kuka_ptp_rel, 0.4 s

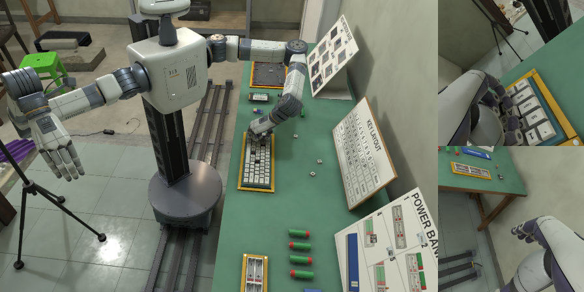R joints -44 85 91 104 92 -100 9, 383 -523 310, 0 0 -100, 100 0 0, 96, tips 15 -12 123, 21 106 124, 4 106 125, -13 107 122, -28 104 102. L joints 88 47 -98 101 125 -78 -88, 429 153 25, -1 0 -100, 71 70 0, 5, tips 18 -32 107, 19 -60 109, 7 -45 63, -10 -43 56, -22 -42 51. Torso joints 599. Camera 1094 -559 896, -58 44 -68, 62 78 -2

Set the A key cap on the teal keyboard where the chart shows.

L: GRIP(9.7)
L: SET_thumb({thumb_x 0.0, thumb_y 7.1, thumb_z 3.1})
L: SET_index({index_x -0.8, index_y -9.0, index_z 2.9})
